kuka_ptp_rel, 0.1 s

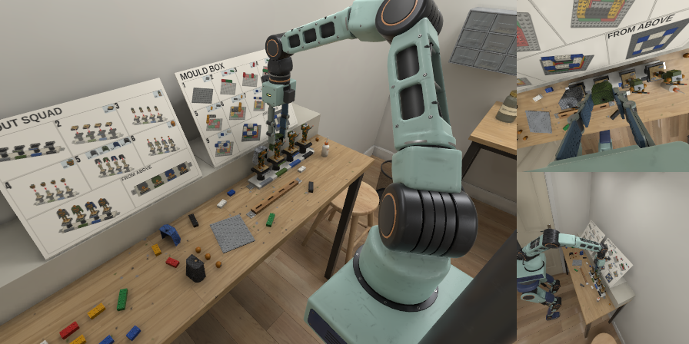R joints 49 46 47 81 -35 69 -3, 557 -193 154, -3 0 -100, 10 -99 -1, 45. Torso joints 385. Base. Camera -35 394 635, 60 -51 -61, -64 -77 1

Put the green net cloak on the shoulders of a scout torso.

PTP_REL {A1 -0.33, A2 0.46, A3 -0.30, A4 -0.11, A5 -0.20, A6 -0.29, A7 0.14}
GRIP(35.3)
